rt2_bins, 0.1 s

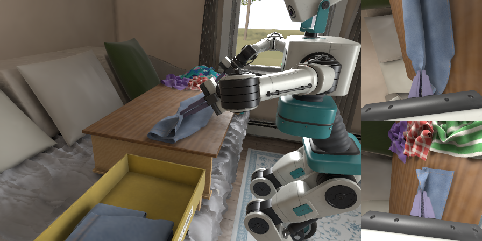R 469 -237 822, 66 1 -75, -75 -1 -66, 4. L 481 185 826, 81 2 -58, -58 3 -81, 4. Base. Camera 193 1060 1184, 30 -87 -39, -94 -33 2

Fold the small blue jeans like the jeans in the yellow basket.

0 122 128 125 128 135 128 249 125 128 125 128 130 128 253 128 128 128
